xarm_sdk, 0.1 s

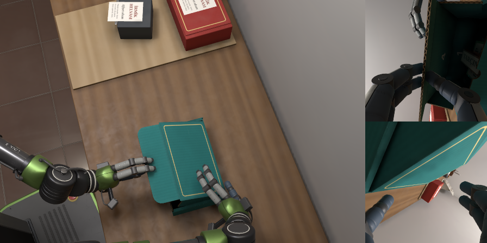R 624 -211 136, 9 90 -43, -49 42 77, 99, tips 0 -59 145, 12 58 147, -12 58 146. L 478 -102 163, 98 -20 1, 1 0 -100, 0, tips 0 6 144, 12 -9 146, -12 -9 146. Base. Camera 433 -381 1208, 16 31 -94, 89 -46 0
right.set_servo_cartesian([624.2, -211.2, 136.2, 119.4, 28.4, -170.4])
right.set_gripper_position(669)
right.move_thumb(0.0, -58.7, 145.5)
right.move_index(11.5, 57.9, 146.5)
right.move_middle(-11.5, 57.6, 146.3)
left.set_servo_cartesian([478.3, -101.7, 162.5, -89.5, 0.3, -101.7])
left.set_gripper_position(0)
left.move_thumb(0.0, 6.4, 144.4)
left.move_index(11.5, -9.3, 146.2)
left.move_middle(-11.5, -9.3, 146.1)
base.move(0.0, 0.0, 0.0)

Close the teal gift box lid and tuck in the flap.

right.set_servo_cartesian([634.5, -193.0, 105.8, 125.2, 22.3, -161.4])
right.set_gripper_position(674)
right.move_thumb(0.0, -58.9, 145.4)
right.move_index(11.5, 58.2, 146.4)
right.move_middle(-11.5, 57.8, 146.3)
left.set_servo_cartesian([478.2, -101.7, 162.6, -89.4, 0.3, -101.7])
left.move_thumb(0.0, 1.4, 142.3)
left.move_index(11.5, -2.5, 143.5)
left.move_middle(-11.5, -3.1, 143.5)
base.move(0.1, 0.1, 0.0)
